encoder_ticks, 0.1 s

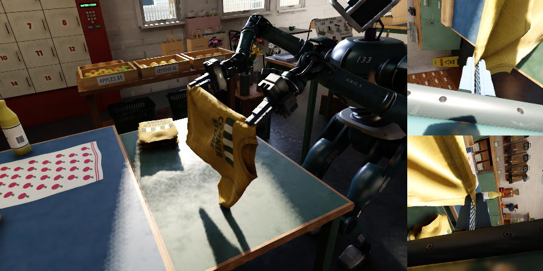R joints 126 33 -132 96 30 -45 -164, 683 -191 318, 97 0 -26, 26 -1 97, 5. L joints 86 33 -63 86 43 -76 -43, 680 184 319, 83 0 -56, -56 0 -83, 5. Torso joints 287. Base. Camera 1036 695 618, -35 -81 -47, -90 43 -7
3484,2422,543,3144,2385,1538,177,5,3024,2426,1334,3028,2536,1187,1556,5,287,0,0,2048

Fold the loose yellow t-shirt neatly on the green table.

3473,2442,542,3191,2350,1508,203,3,3002,2446,1333,3074,2537,1171,1578,0,287,0,0,2048
